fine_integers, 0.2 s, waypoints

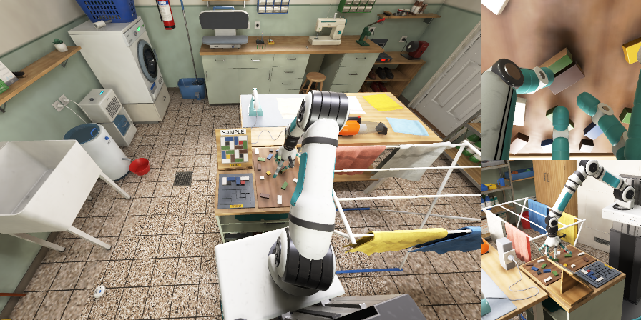R 570 -232 66, 0 0 -100, 92 40 0, 34, tips 0 -25 147, 110 -36 132, 15 20 147, -15 20 147, -113 -37 129. Base. Camera 17 167 885, 61 -15 -78, -24 -97 0
57032,-23226,6577,17221,26254,-24,3422,0,-2454,14665,11020,-3571,13165,1512,2038,14682,-1506,2048,14670,-11335,-3662,12870,0,0,0

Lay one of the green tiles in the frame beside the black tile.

56944,-23155,6650,17228,26267,-26,3438,0,-2451,14669,11299,-3714,12875,1521,2048,14679,-1522,2052,14666,-11348,-3656,12900,-21,6,0
